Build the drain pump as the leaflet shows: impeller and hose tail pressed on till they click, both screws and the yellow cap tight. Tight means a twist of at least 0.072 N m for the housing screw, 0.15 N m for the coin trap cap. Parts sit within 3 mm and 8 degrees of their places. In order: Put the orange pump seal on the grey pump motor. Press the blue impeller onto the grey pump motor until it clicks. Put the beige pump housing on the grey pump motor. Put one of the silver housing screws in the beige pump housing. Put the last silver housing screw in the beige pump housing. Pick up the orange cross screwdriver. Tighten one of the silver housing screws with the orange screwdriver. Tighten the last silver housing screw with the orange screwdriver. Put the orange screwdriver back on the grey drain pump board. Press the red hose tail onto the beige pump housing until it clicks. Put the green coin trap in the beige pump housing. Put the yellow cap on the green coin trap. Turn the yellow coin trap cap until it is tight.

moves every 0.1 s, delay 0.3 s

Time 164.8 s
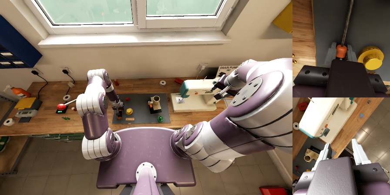C560 R598617327522594526576500435055e544533264 L436722343500600502600500502027e438595333

hold
L500499499500500500516
hold
hold
hold
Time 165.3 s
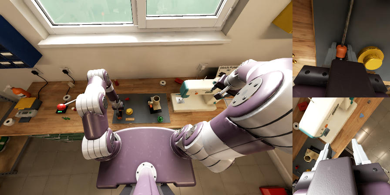C560 R598617327522594526576500435055e544533264 L436722343500600502600500502029e438595333

L500496500
L500486500501500500500
L500478500
L500475499
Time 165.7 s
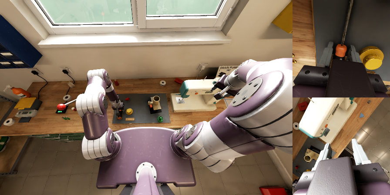C560 R598617327522594526576500435055e544533264 L436722343500600502600500502043e438595333

L500479498
L500488499
hold
hold
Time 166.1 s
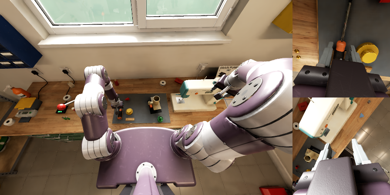C560 R598617327522594526576500435055e544533264 L436713344500600503600500502043e438586332

hold
hold
hold
hold
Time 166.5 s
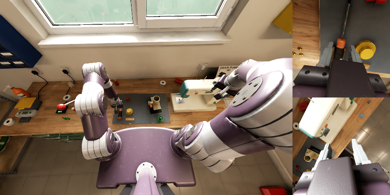C560 R598617327522594526576500435055e544533264 L436712344500600502600500502043e438585332

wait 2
Le498499507
Le498499509
Re500501500 L500498501499495500504e499498510
L502496506497488500500
L504496508495482499500
L505495510494479499500
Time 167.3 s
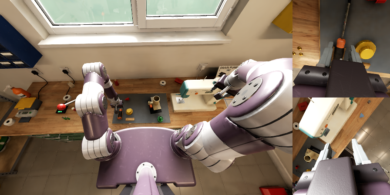C560 R598617327522594526576500435055e544533264 L436712344500600502600500502043e438585334

L506494511492474499500
L506494513491470501500
L506495516493467502500
L506497517495466502505
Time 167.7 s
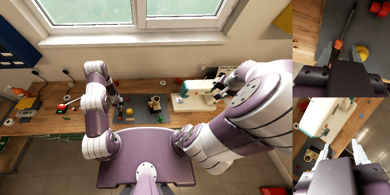C560 R598618327522594526576500435055e544534263 L438710348501600494596501529047e439585336

L508498518498467496500
L510500518500469488500
L510502519501470483500
L509503519501471481500
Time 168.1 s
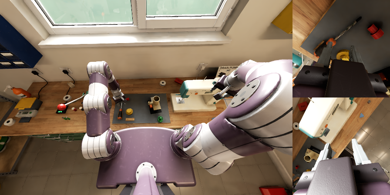C560 R598618327522594526576500435055e544534263 L440709355504599486571507570052e440588337

L509503518500471480500
L509502517500472479500
L508501516499472478500
L508501516499473477500
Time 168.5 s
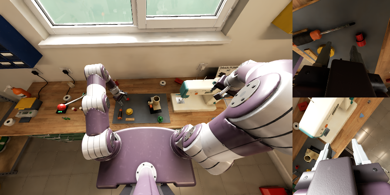C560 R598618327522594526576500435055e544534263 L445710362531595493535496594052e432594337

L509500518497474476500
L508499520497478477500
L504499513498487485500
hold
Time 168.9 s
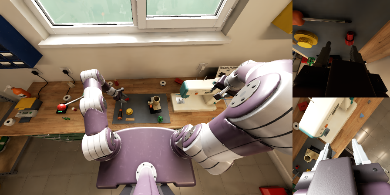C560 R598618327522594526576500435055e544534263 L449711370559580508493494600052e423604336

L500500499501499499500
hold
hold
hold
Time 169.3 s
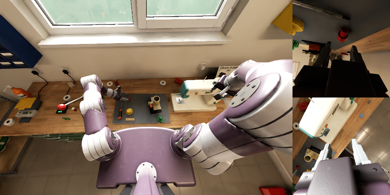C560 R598618327523594526576500435055e545534263 L450711374570569516477500597052e421609335

L500500499
L500507499500501500500
L501515499500503500500
L501517498500504500500
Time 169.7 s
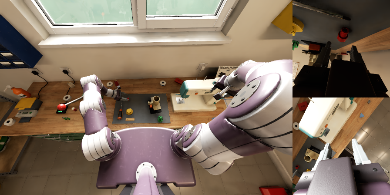C560 R598618327523594526576500435055e544534263 L450711374570569517477500597052e421609335

L500515498
L499511499
L500508499
hold
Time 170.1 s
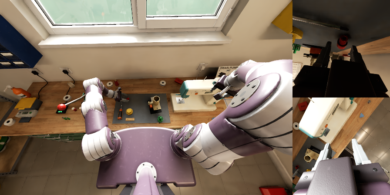C560 R598618327522594526576500435055e544534263 L451718374571569514481500598052e421617335

L500501499500500500460
L500499499500500500460
L500499499500500500460
L501499499501500500490
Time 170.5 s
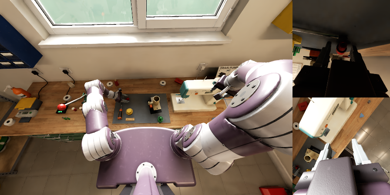C560 R598618327522594526576500435055e544534263 L450720374571569514481500598047e421619335

L501497499501501501490
L501488499501501503490
L502480498501503506500
L503485498504506515500
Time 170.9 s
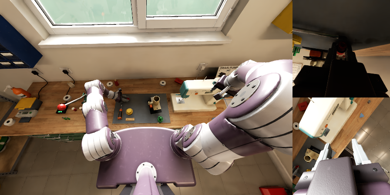C560 R598618327523594526576500435055e544534263 L451720374571569514481499598026e421619335

L503495497506510524500
L504500496506513529500
L504501496505514530500
L504502496505514530500
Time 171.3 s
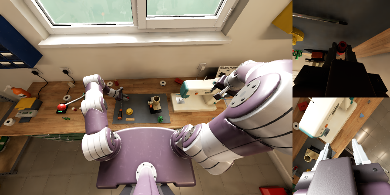C560 R598618327523594526576500435055e545534263 L451715374557581513490491599026e427605337

L503501496504514529500
L502500497502512523500
L501499498501509518500
L501500497501507514500
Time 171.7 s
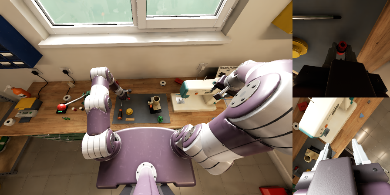C560 R598618327523594526576500435055e544534263 L452716372521597511516486598026e442596339

L501500498501506513500
L501499498501507513500
L500499499501507514500
L500499499502507515500
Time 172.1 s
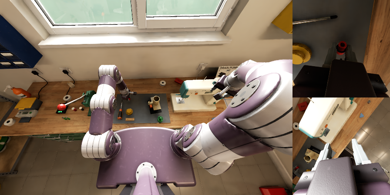C560 R598618327523594526576500435055e544534263 L453716372501599511530489595026e452594339

L500498500502507515500
L501498500504508518500
L501497500506511523500
L504496502510516523500
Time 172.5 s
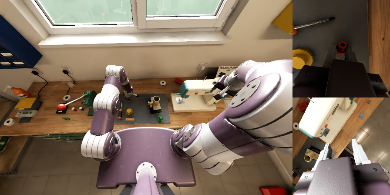C560 R598618327522594526576500435055e544534263 L453716372483598513541495591026e460595339

L509495503513523517500
Re500499500 L514496502514527511500e516509480
Re500498500 L516497501513526508500e507513470
Re501498501 L515497499512524508500e501516464
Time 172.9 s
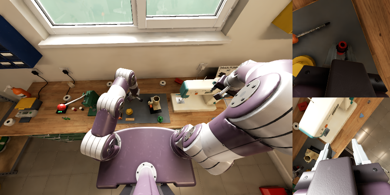C560 R598618327522594526576500435055e544534263 L455715372461587532562499579026e472598335

R499498499500500500500e501498501 L514497499512525510500e499520464
R499499499e501501501 L512500500512523511500e499522470
Re500501500 L509507499509515508500e499524480
Re500500500 L504514499504507503500e499522489
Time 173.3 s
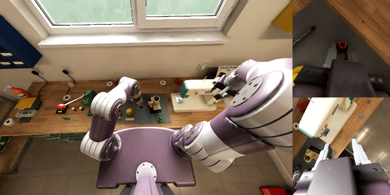C560 R598617327522594526576500435055e544533264 L462714373468574559586497551026e474604322

Re500498500 L501513499e498516494
L499509499e498510497
L499504498e499505498
hold
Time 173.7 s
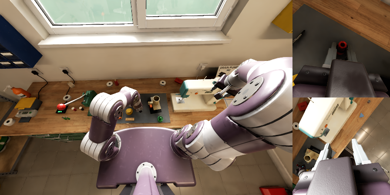C560 R598617327522594526576500435055e544533264 L465718373472567569593500538026e474613316

hold
hold
L499500499
hold
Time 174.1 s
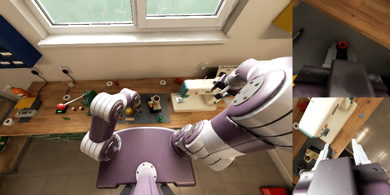C560 R598617327522594526576500435055e544533264 L465718373472567569593500537026e473613315

hold
L498500499
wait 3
L500499500500500500519
hold
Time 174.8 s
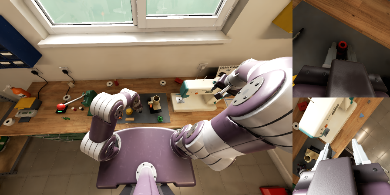C560 R598617327522594526576500435055e544533264 L464719373472567569593500538026e473613315

hold
hold
L499493498
L499481498e496485490
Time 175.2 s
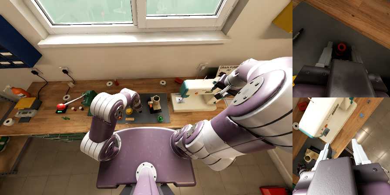C560 R598617327522594526576500435055e544533264 L464719373472567569593500538045e473613316

Re501498501 L499473499e494478486
Re500500500 L500472500e495477489
Re499503499 L499480499e498484494
L499489500
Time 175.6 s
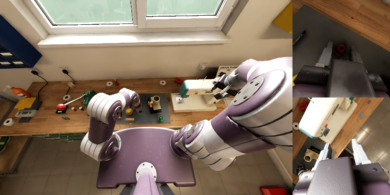C560 R598617327522594526576500435055e544533264 L464713373472567569593500537045e472609312

hold
hold
hold
L498500498487500505500
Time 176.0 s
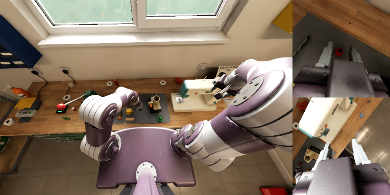C560 R598617327522594526576500435055e544533264 L464707373472567569593500537045e471604311

L497500496473502509500
L497499496467503510500
L497499495466504509503
L498499494465504506500
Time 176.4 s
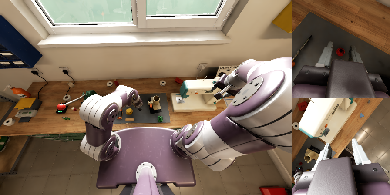C560 R598617327522594526576500435055e544533264 L464708373468576556593513536045e472600316

L499498494466506501495
L501498494471510491500
L504498496478514482500
L504498500485517475500
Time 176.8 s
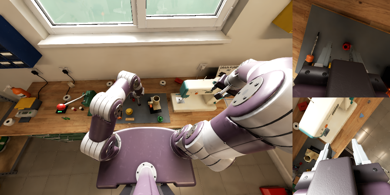C560 R598617327522594526576500435055e544533263 L463707371463591518592534518042e474593330

L503498503491517474500
L501497504497511482500
hold
L500499500500501498500
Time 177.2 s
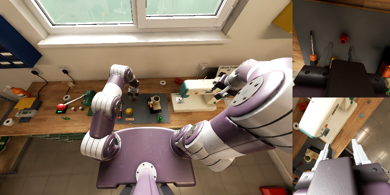C560 R598617327522594526576500435055e544533264 L465706371494600500599506491043e463589335

hold
L500499499
hold
hold
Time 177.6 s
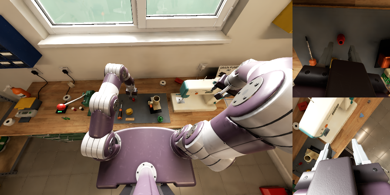C560 R598617327522594526576500435055e544533263 L465706372500600500599500487043e460589336

hold
hold
hold
L499508500
L498517500
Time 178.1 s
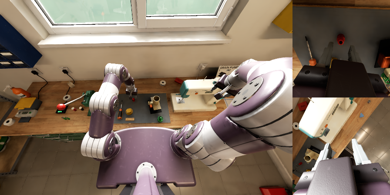C560 R598617327522594526576500435055e544533263 L465706372500600500599500487043e460589336

L498520500
L499518500
L499514499
L499510498
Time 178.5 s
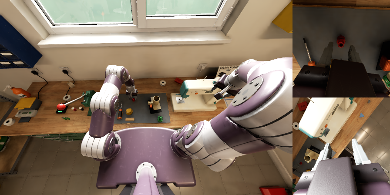C560 R598617327522594526576500435055e544533263 L464712372500600499599500487043e460594337

L500505499
hold
hold
hold
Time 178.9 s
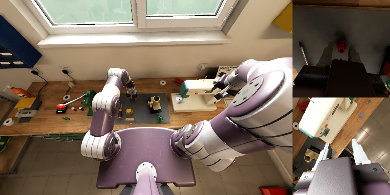C560 R598617327522594526576500435055e544533263 L464717372500600500599500487043e460599338

L499499500
L499499501500500500460
L499499500500500500460
L499499499500500500478
hold
L500496499
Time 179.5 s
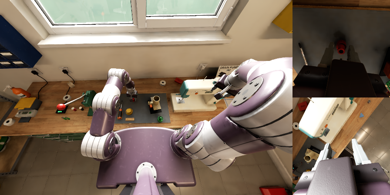C560 R598617327522594526576500435055e544533263 L464717372500600500599500487016e460599338

L504486497500502500500
L510473494500505500500
L519463490500509500500
L527458486500513500500
